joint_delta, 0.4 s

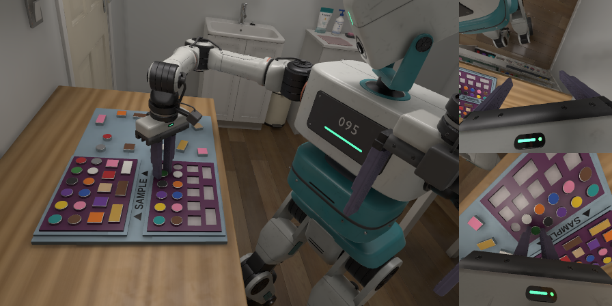R joints 85 60 -79 111 -90 97 -57, 426 -284 37, 0 0 -100, 95 30 0, 25. L joints 146 51 -105 112 133 -103 62, 320 220 264, 0 0 -100, 0 100 0, 128. Torso joints 303. Base. Camera 690 287 562, -53 -62 -58, -82 55 15

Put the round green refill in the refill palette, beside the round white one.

R500500500500500500500515 B500500500
